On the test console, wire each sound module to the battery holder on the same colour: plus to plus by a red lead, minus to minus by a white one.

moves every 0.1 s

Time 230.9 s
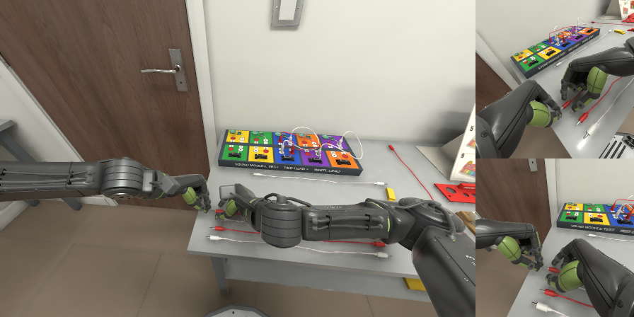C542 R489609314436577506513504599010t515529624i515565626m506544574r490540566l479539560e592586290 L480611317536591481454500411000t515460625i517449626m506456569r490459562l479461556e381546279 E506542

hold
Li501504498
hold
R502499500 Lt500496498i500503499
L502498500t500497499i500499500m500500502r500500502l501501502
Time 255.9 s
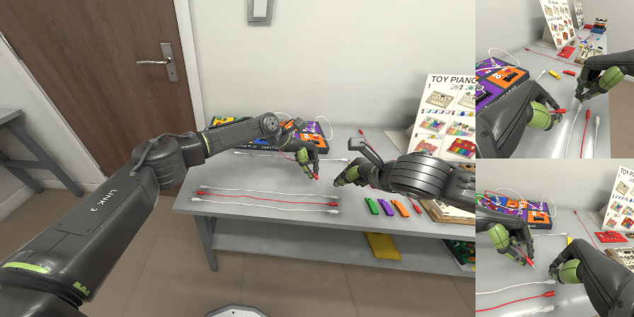C542 R574601332466592520552500585000t514543624i517553626m506544569r490541561l479540555e631552249 L561606344535577447419497442000t514465625i516444626m506455565r490459558l478459553e461566314 E506542

R522478496500469499500t502511496i502488495m500500499r500500499l500500499 L477466502509503503500t501490497r500499499
R521478497500469499500t502515495i502485494m500500497r500501498l500501498 L459473504516506505500t502488497i502511496m500500499r500499499l500499499
R521477497500469499500t502511496i501489496r500500497e501501486 L445480506520508507500t502487496i502513495m500500499r500499498e452474502
R521477497500469499500t502504499i501496499m500500497r500501497l500501498e501498490 L440484506522509508500t502485495i502515494m500499498l500500499e449474498
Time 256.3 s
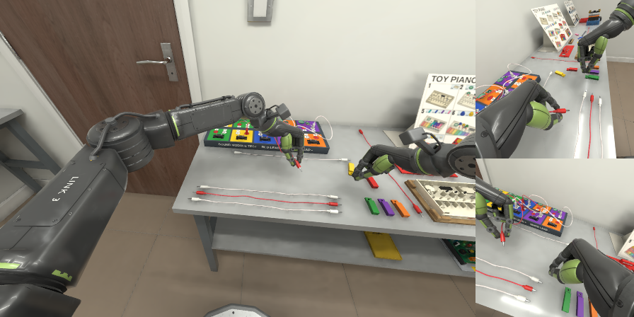C542 R584592331462592504510500599000t513543624i516553626m506544566r490542559l478541553e634552236 L543596347524591465414504449000t515465625i516444626m506455564r490457557l478458552e445555316 E506542

R522478496500469500500t502503498m500500499r500500499l500500499 L440486505522510508500t502484495i502516494e450479494
R522478496500469500500m500500501r500500501l501499501 L441486505523510508500t502482494i503517493m500500499e451481490
R514483496500476500500m500500502 L440487506523509508500e452485487
R505492497500488499500m500500502r500500502 L440488506522509508500t502483494e452488483
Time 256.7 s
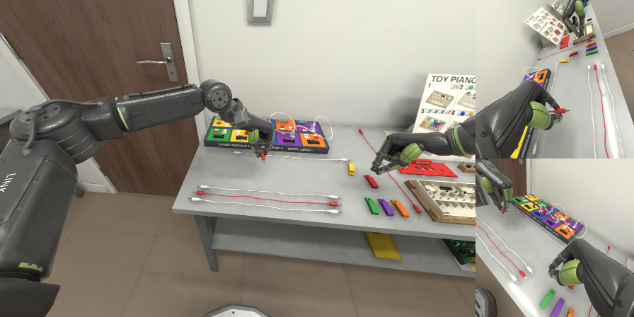C542 R592585329463593490473500596000t514542624i517553626m506544567r490542559l479540554e633551237 L517591352511599496407509464000t514464625i516444626m506455563r490457556l478458551e423547312 E506542

Ri501496499l500500501 L440487505522509508500e453491480
Rm500500501 L440488505523509508500e455492477
R499499499500500500500t501504499 L440488505523509508500
L440489506522509508500
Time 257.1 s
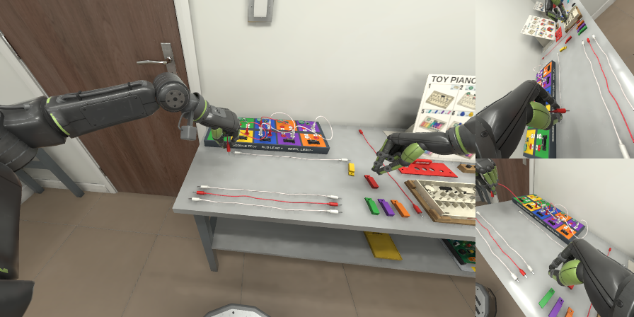C542 R592585329464593490472500596000t514541624i517552626m506544568r490542560l479540555e634551238 L492586356502596529402508479000t514464625i517444626m506455563r490457556l478458551e403543302 E506542

L440489506522509508500
Ri500497499 L440490506523509508500e461505465
L456492504517507506500t502485495i502515494
Rt501504498 L480496501507503503500t502490497i501510497
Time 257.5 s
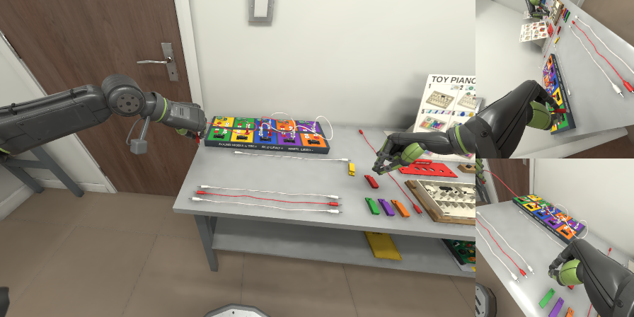C542 R592584329464593490472500596000t514541624i517552626m506544568r490542560l479540555e634551238 L471581360498584554400503492000t514464625i516444626m506455563r490457556l478458551e388546289 E506542

L496499500t502491497
Ri501498499 L501500500500500501500t502492498i502509497m500500501
Lt501492498r500500501l501500501
hold
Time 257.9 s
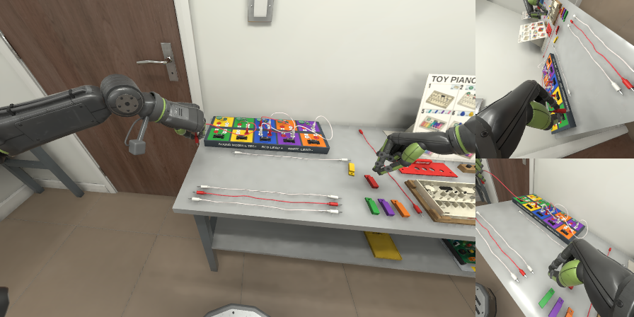C542 R592585329464593490472500596000t514540624i518550625m506544568r490542560l479540555e634551238 L471582360497584555400502492000t515465625i517444626m506455563r490457557l478458552e387546288 E506542

Rt501504499i500501500m500500501r500500501l500500501
Rt501504499m500500502r500499502
R498499499i500502500l500499501
Rt501504498l501499501
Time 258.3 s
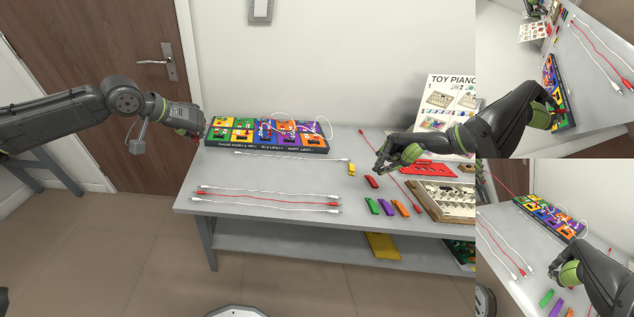C542 R592585329464593490472500596000t514539624i518550625m506544570r490541562l478540556e634551238 L471582360497584555400502492001t514465625i517444626m506455564r490457557l479458552e387546288 E506542

Rm500500501
Rr500500501
Rt501505499i500501500r499500500
Rm500500499r500500499l500501499 B501499500
Rm500500498 B508494500
Rt501504499r500501499 B519485500
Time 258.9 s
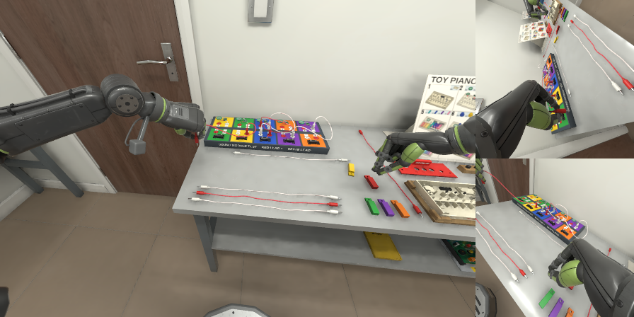C542 R592584330464593490472500596000t514540624i518550625m506544569r490541562l479540556e635551239 L471581360497584555400502492001t514465625i517444626m506455564r490457557l479458552e388546289 E506542

Ri500502500m500500499 B530476500
Rt500503498m500500501l500500501 L504501504 B539468499
R503502503r500500501 B544465499
Rt500504498i500501500 B544465499
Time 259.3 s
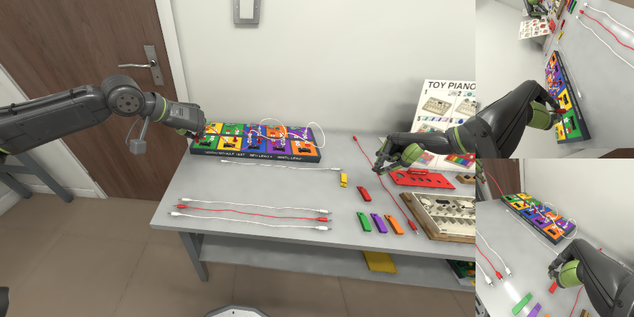C542 R592585329464593490473500596000t514539623i518550625m506544569r490541562l478540556e634551238 L471582360497584555400502492001t514465625i517444626m506455564r490457557l479458552e387546289 E506542

Rr500499500l501500500 B539468500
Rt501504499m500500499r500500499l501500499 B531475500
B520484500
Rl500500499 Lt502490497m500500501
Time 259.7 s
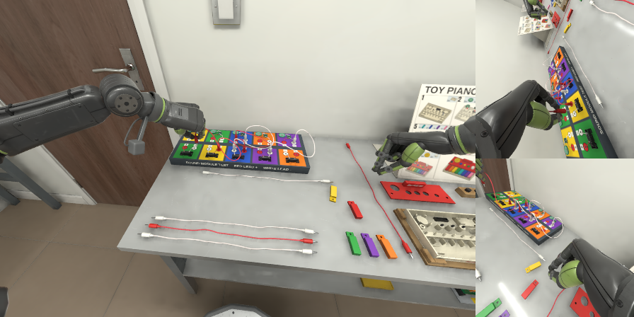C542 R591585329464593489472500596000t514539623i518550625m506544569r490541561l479540556e632550237 L470582359497584554400501492001t514465625i517444626m506455564r490457557l479458552e385546287 E506542

hold
hold
hold
hold
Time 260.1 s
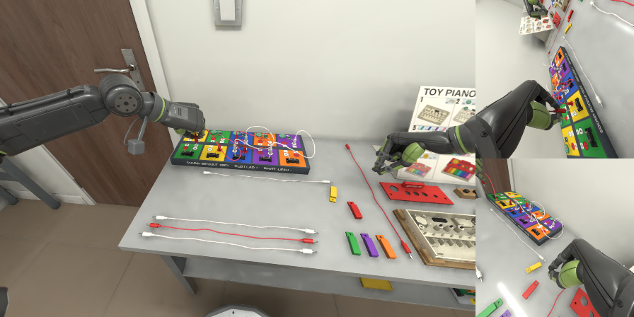C542 R592584329464593490472500596000t514539623i518550625m506544569r490541561l479540555e634551239 L471581360497584555400502492000t515464625i517444626m506455564r490457557l479458552e388546289 E506542

Rr500500499
hold
hold
R496498499 L497499502
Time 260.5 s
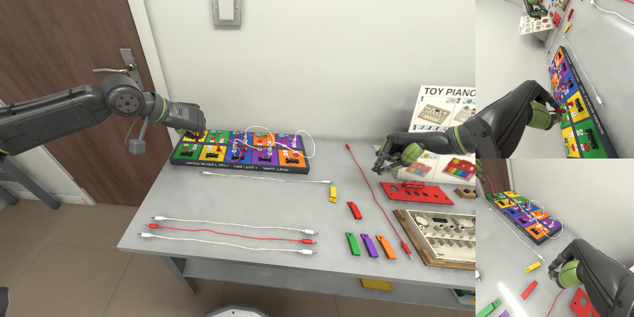C542 R592584329464593490472500596000t514539623i518550625m506544569r490541560l479540555e634550238 L471582360497584554400502492000t515464625i517444626m506455564r490457557l479458552e387546288 E506542

R480499501500501500500 L489502522
R463499504500502500500 L480505543
R453499505500503500500i500502500 L474507554i501510497
R452498505500503500500i500502500 L474507555501500499500t502489497i501512496m500500499
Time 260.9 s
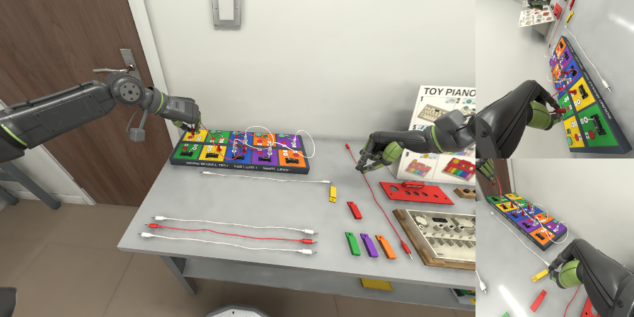C542 R579585331464593490475500597000t514539623i518550625m506544569r490541560l479540555e633549242 L464584375497584554400501492000t515464625i517444626m506455564r490457557l479458552e391549293 E506542

R453498504501503500500i500502500 L475507553t502487496i501513495r499500499l500500499e522508521
R454498504501503500500i500502500 L476508550t502486495i502515494e526507522
R453498503i500502500e490487525 L481515538t503484495i503516494m500500499
R453499504500502500500i500502500e487485528 L488523525t503482494i503517494
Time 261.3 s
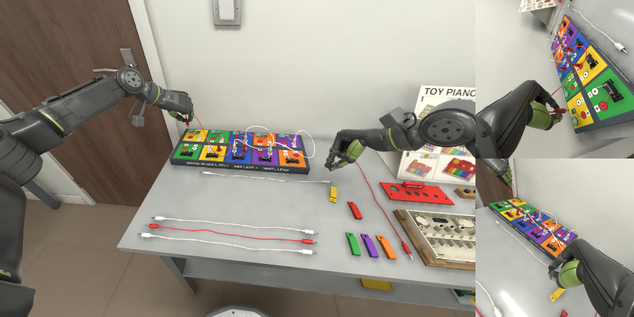C542 R559584333463593492478500598000t514539623i518550625m506544569r490541560l479540555e629545252 L455590395498584554400502493000t515464625i516444626m506455564r490458556l478458551e401553302 E506542

R453498504500503500500i500502500 L493527512
R457498503500503500500i500502500 L497526503t502488496i502513495r500499499
R473498501501502500500i500502500 L499515500t501492498i501509497
R491499500i500502500 L500504499r500500501
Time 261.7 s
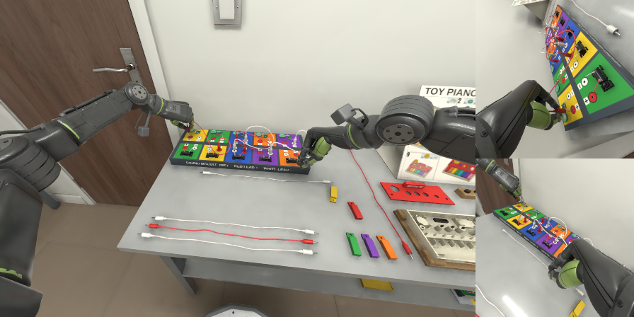C542 R543584334464593493482500598000t514539623i519550625m506544569r490541560l479540555e624540263 L453600399498584554400502492000t515464625i516444626m506455563r490457556l478458551e404558303 E506542

R500499499i500502500 Lm500500501l500500501
Ri500502500
Ri500502500
Rt500503499i500502500 L501502500499500499500
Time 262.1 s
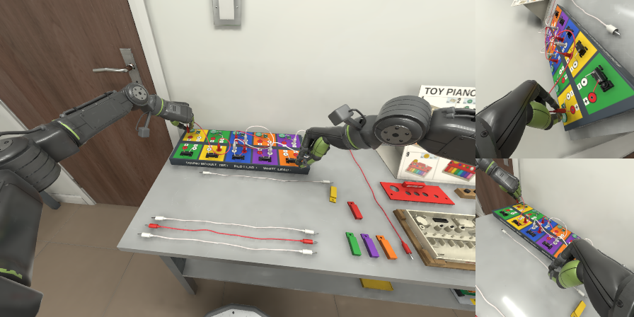C542 R542584334463593493482500598000t514539623i519550625m506544569r490541560l479540555e623540263 L453600399498584554400502492000t515465625i516444626m506455564r490457557l478458552e403558303 E506542

Ri500502500 L501504501
Ri500502500 L501504501499500499500
Ri500502500 L501503501499500499500
Ri500502500 L501502500
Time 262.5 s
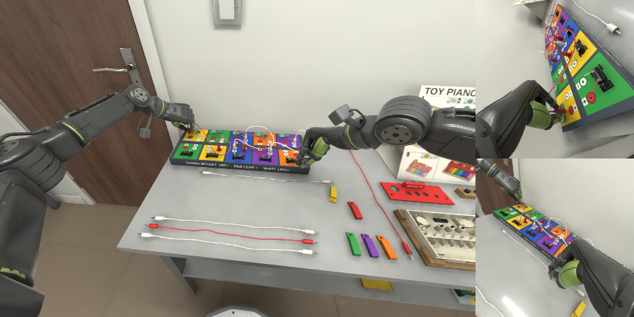C542 R542584334463593493482500598000t514539623i519550625m506544569r490541560l479540555e624540263 L454602399499585553400504492000t515465625i516444626m506455564r490457557l478458552e405559304 E506542

Ri500502500 L501502499
Ri500502500 L500501499
Ri500502500 L500501499
Ri500502500 L500501499
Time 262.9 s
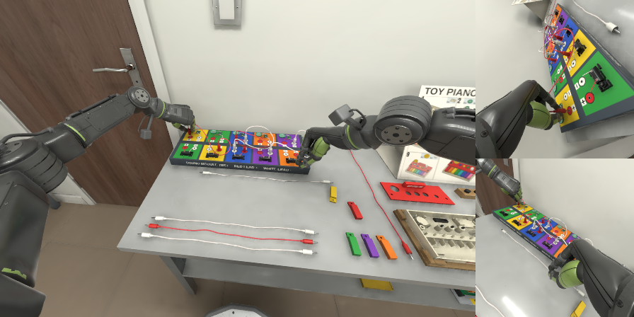C542 R542584334463593493482500598000t514539623i519550625m506544569r490541560l479540555e624540263 L454603399499585553400504492000t515465625i516444626m506455564r490457557l478458552e405560304 E506542

Ri500502500 L500501499
Ri500502500 L500500499
Ri500502500
Ri500502500
Ri500502500
Ri500502500 Lt501490497i502511496l501500500
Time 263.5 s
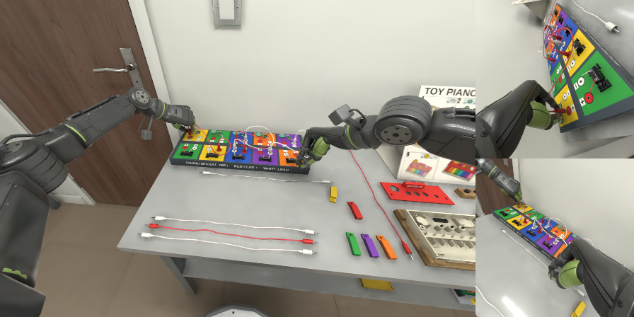C542 R542584334463593493482500598000t514539623i519550625m506544569r490541560l479540555e624540263 L454604399499585553400504492000t514465625i516444626m506455564r490457557l478458552e405560304 E506542

Ri500502500 L501500499499497502500t502487496i503514495
Ri500502500 L501501499499495503500t502486495m500500499r500500499
L501501498500492502500i502514495l500500499
L500502498500490501500t502485495i501516494
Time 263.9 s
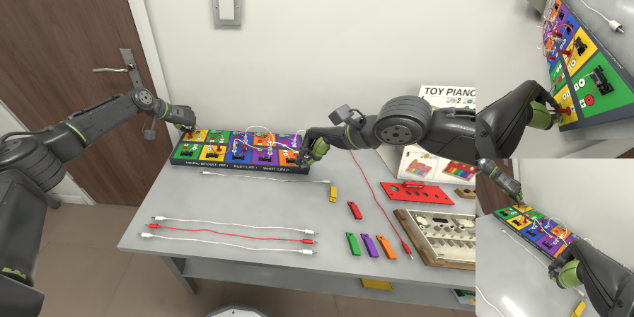C542 R542584334463593493482500598000t514539623i519550625m506544569r490541560l479540555e623540263 L454604399493585552401501485000t514464624i517444626m507455563r490457557l478458552e404559304 E506542

L499502499500490500500t503482494i502519492
L499503499500490500500t503480493i504521491e497493499
Rt501504499 Lt504477491i505524489
Lt504475490i505526488
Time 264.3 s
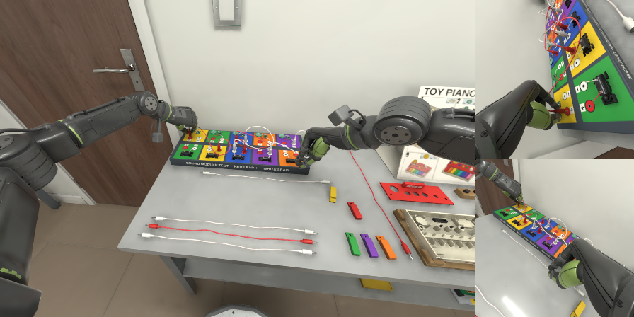C542 R542584334463593494482500598000t514539623i519550625m506544569r490541560l479540555e623541263 L454605399487585551404501473000t513463624i516444626m507455563r490457556l478458551e403556303 E506542

Lt505472488i506528486
hold
L498502499499499500500
L498503499499496500500t505473488
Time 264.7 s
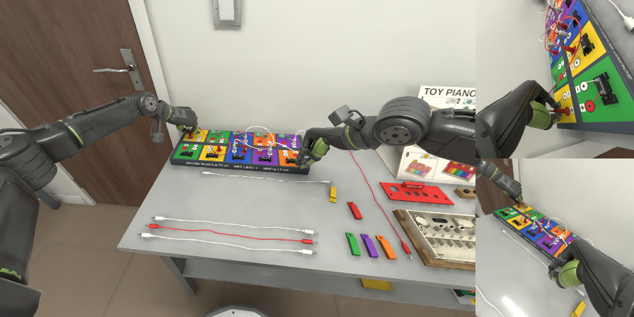C542 R542584334463593493482500598000t514539623i519550625m506544569r490541560l479540555e623541263 L454605399486585551404501473000t513463624i516444626m507455563r490457556l478458551e403556303 E506542

L498504499499493500500
L498505499500492500500
L498505499500492500500
Ri500502500
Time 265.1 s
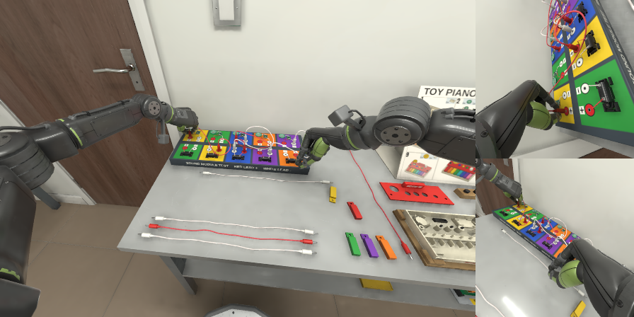C542 R542584334463593493482500598000t514539623i519550625m506544569r490541560l479540555e623541263 L454605399482585550407502463000t513463624i516444626m507455563r490457556l478458551e403555303 E506542

Ri500502500 L498504499499498501500
hold
hold
L496504498500506500500t505472487i506530485
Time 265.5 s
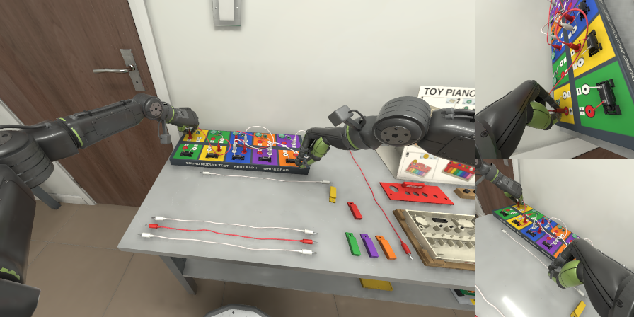C542 R542584334463593494482500598000t514539623i519550625m506544569r490541560l479540555e623541263 L454605400480585549408501461000t513463624i516444626m507455563r490457556l478458551e403554303 E506542

L495504499500511500500t505471487i506531484
L495505499499514501500
L495505499499516501500
L495505499500516501500
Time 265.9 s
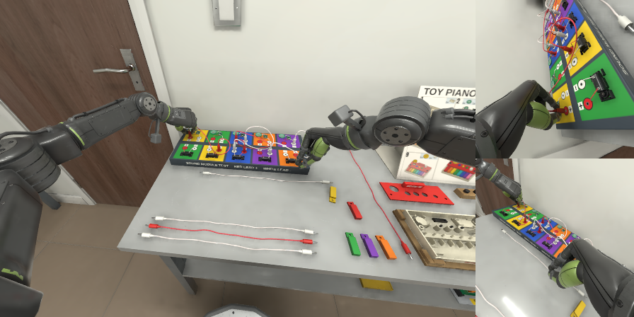C542 R542584334463593494482500598000t514539623i519550625m506544569r490541560l479540555e623541263 L454606400490585552402501480000t513463624i516444626m507455563r490457556l478458551e403559303 E506542

Rt500503498i500502500 L494506499500515501500
L495505499499510501500
hold
hold
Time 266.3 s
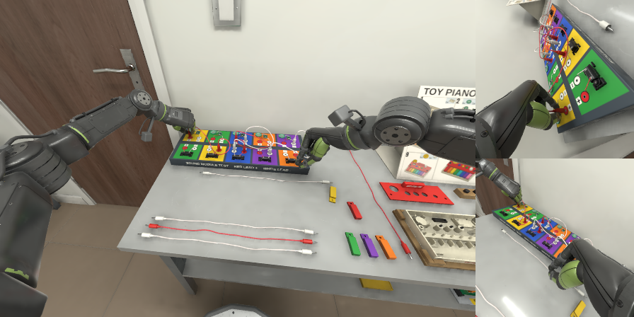C542 R542584334463593494482500598000t514539623i519550625m506544569r490541560l479540555e623541263 L453606399498585552400501494000t513463624i516444626m507455563r490457556l478458551e406561305 E506542

L496505500500500500500
hold
hold
L495507499499507501500t506469485i507533482
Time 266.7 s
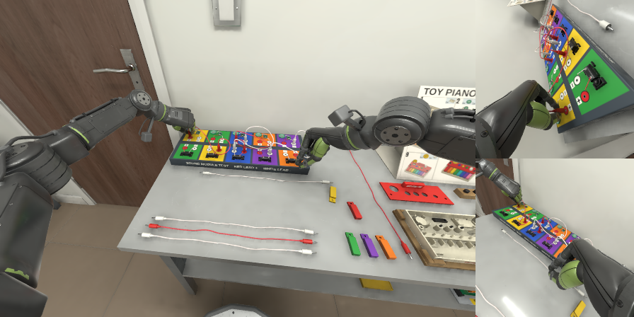C542 R542584334463593494482500598000t514539623i519550625m506544569r490541560l479540555e623541264 L453606400499585553400502494000t513463624i516444626m507455563r490457556l478458551e406561305 E506542

Rt501504499 L493510500500514502500t506467484i507534481
L493512500500516502500i507535481
L492513500500515501500
L493513500499510501500
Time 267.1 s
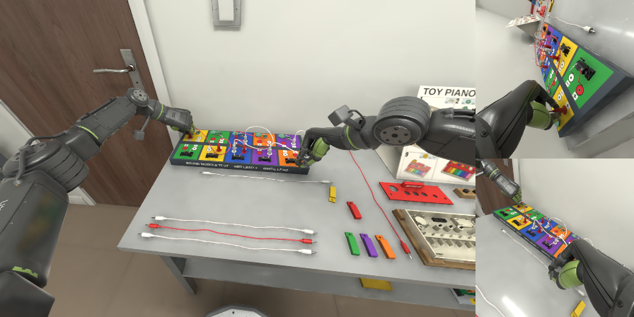C542 R542584335463593494482500598000t514539623i519550625m506544569r490541560l479540555e623541264 L453608400510585552401501516000t513462624i516443626m507455563r490457556l478458551e412564309 E506542

L494509500
hold
hold
L496507500t503483494i504520493
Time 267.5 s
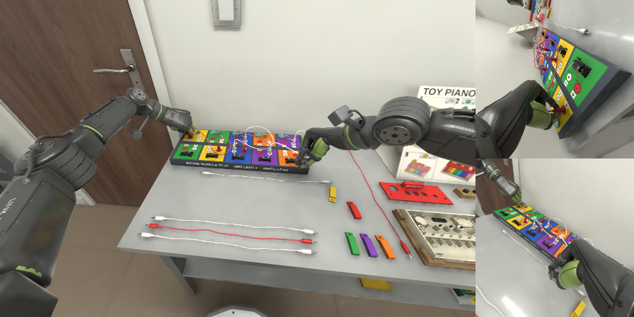C542 R542584335463593494482500598000t514539623i519550625m506544569r490541560l479540555e623541264 L453608400512585552402502519000t513461624i516443626m507455563r490457556l478458551e414563309 E506542

L497505500t500501500i500501500
L498503499t500503500i499498500
L500499498t500505500i497498499e497495499
L500491495t501509500i498493498m500501503r500501502l500501501
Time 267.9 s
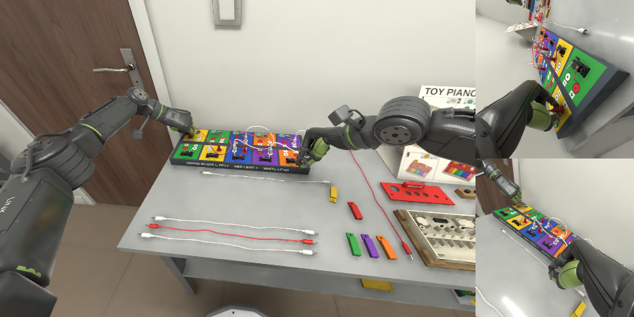C542 R542584334463593493482500598000t514539623i519550625m506544569r490541560l479540555e623540263 L453608399510585551402501519003t513465624i517439627m507455563r490458556l478458551e414562308 E506542

L499483491t501507501i498493498m500501505r500501504l500500503
L498477487t502504501i498496499m500503505l501501503
L498472486i499500500m500501506r500501506l501502505
L498468485m500500505r500501505l501501503
